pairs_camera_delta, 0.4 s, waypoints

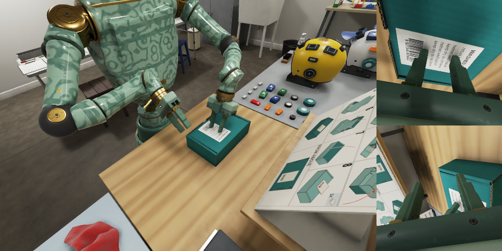R -15 5 616, 61 79 1, -39 29 88, 50. L 114 7 708, -17 88 44, 72 42 -56, 34. Base. Camera 591, -7 -72 -69

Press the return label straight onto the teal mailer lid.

R: position x=-24 y=+24 z=-39 rotation rx=+0.1 ry=+0.3 rz=+0.4 grip=+1 | L: position x=-13 y=-16 z=+1 grip=+1 | base forward=+0 left=+0 turn_left=+0.0
